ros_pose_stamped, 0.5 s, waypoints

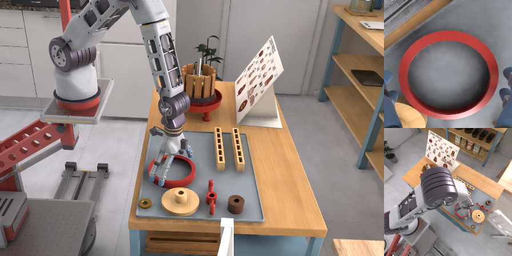R 611 -276 26, 0 0 -100, 49 87 0, 126, tips 18 -92 134, 18 92 134, -18 93 134, -18 -93 134. Base. Camera 645 -1349 859, 2 85 -53, 100 1 5
pose: {position: {x: 0.6107, y: -0.2765, z: 0.0263}, orientation: {x: -0.255, y: -0.967, z: 0.000, w: 0.002}}
gripper: {position: 0.1261}
thumb: {thumb_x: 0.0183, thumb_y: -0.0925, thumb_z: 0.1340}
index: {index_x: 0.0184, index_y: 0.0924, index_z: 0.1343}
middle: {middle_x: -0.0184, middle_y: 0.0931, middle_z: 0.1342}
ring: {ring_x: -0.0184, ring_y: -0.0926, ring_z: 0.1343}
base: {forward: 0.0000, left: 0.0000, turn_left: 0.000}

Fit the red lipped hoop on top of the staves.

pose: {position: {x: 0.6109, y: -0.2766, z: 0.0141}, orientation: {x: -0.255, y: -0.967, z: 0.000, w: 0.002}}
thumb: {thumb_x: 0.0183, thumb_y: -0.0749, thumb_z: 0.1442}
index: {index_x: 0.0184, index_y: 0.0682, index_z: 0.1465}
middle: {middle_x: -0.0184, middle_y: 0.0694, middle_z: 0.1461}
ring: {ring_x: -0.0184, ring_y: -0.0662, ring_z: 0.1472}
base: {forward: 0.0000, left: -0.0001, turn_left: 0.000}
